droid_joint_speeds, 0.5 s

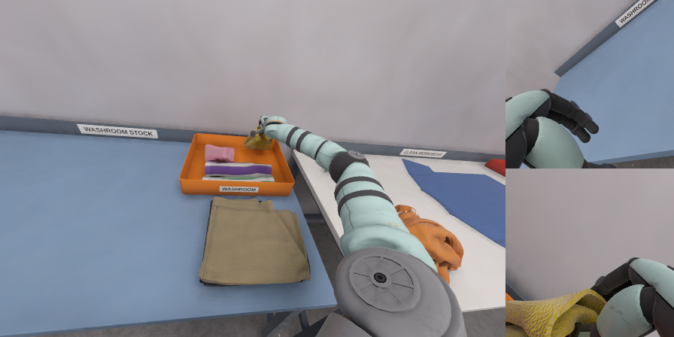R joints 65 77 -52 63 39 -42 79, 701 -605 966, 46 -30 -83, 70 -46 55, 10, tips 12 25 105, 18 47 105, 3 48 105. L joints 83 115 -70 122 92 -49 54, 500 401 1013, 18 0 -98, -98 1 -18, 36, tips 13 -15 105, 17 -63 105, 3 -63 105. Torso joints 178. Base. Head -40 29. Camera 174 -59 1308, 56 -57 -61, -63 -76 14

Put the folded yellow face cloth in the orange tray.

[0.03, -0.16, -0.01, -0.28, -0.16, 0.19, -0.06, 0.92, 0.000, 0.000, 0.000, 0.000, 0.000, 0.000, 0.000, 0.000, 0.000, 0.00, 0.00, 0.00, 0.00, 0.00, 0.00, 0.00, 0.55, 0.000, 0.000, 0.000, 0.000, 0.000, 0.000, 0.000, 0.000, 0.000, 0.000, 0.000, 0.000, 0.000, 0.00, 0.00]
